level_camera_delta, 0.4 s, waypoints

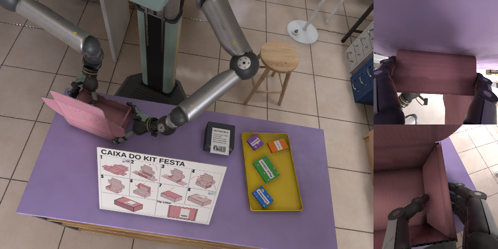R -350 1041 595, -29 80 -53, -91 -7 41, 31, tips 0 -22 142, 23 26 145, 0 27 145, -23 27 145. L -168 1037 507, -79 55 27, -31 0 -95, 126, tips 0 85 138, 23 -80 143, 0 -84 140, -23 -88 137. Base. Camera 1899, 9 89 44, 99 -10 0

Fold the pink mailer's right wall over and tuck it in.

R495501501493492492472t500519494i500483497m500483497r500483497 L501502500500499500500t500479509i500515506m500513506r500505503 B500500500
